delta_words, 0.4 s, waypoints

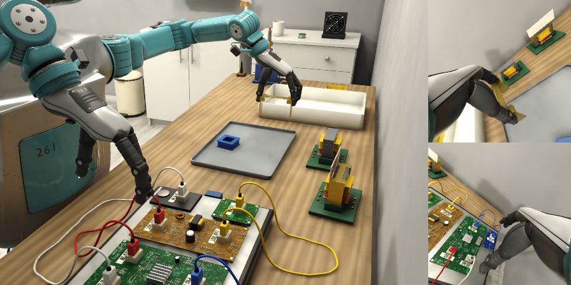R -145 281 474, 0 100 0, 87 0 -49, 96, tips 15 -12 123, 21 106 124, 4 106 125. L 175 365 1059, 0 100 0, -95 0 30, 84, tips 15 2 125, 21 -97 126, 4 -98 125. Base. Camera 516, 0 43 90, 100 0 0

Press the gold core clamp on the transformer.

R right 0 L right 40 up 3 near 26 ccw 23 close 15t503456498i498532500m500515499 B500500500
